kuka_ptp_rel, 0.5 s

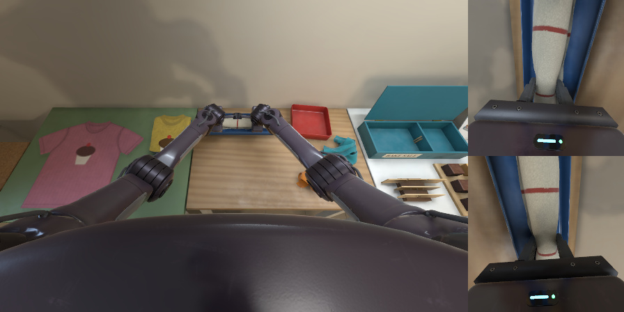R joints 40 4 -40 40 -13 -44 -42, 692 -105 31, 50 0 -87, 87 -1 50, 40. L joints 40 -2 -35 36 -6 -45 -52, 692 75 31, 50 0 -87, -87 1 -50, 39. Torso joints 865. Base. Head 0 62. Camera 121 0 756, 47 0 -88, 0 -100 0

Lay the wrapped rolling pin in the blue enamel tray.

R: PTP_REL {A1 0.24, A2 -0.25, A3 -0.05, A4 -0.69, A5 0.09, A6 0.25, A7 -0.09}
R: GRIP(54.8)
L: PTP_REL {A1 0.25, A2 -0.14, A3 0.02, A4 -0.43, A5 -0.09, A6 -0.02, A7 -0.06}
L: GRIP(54.5)
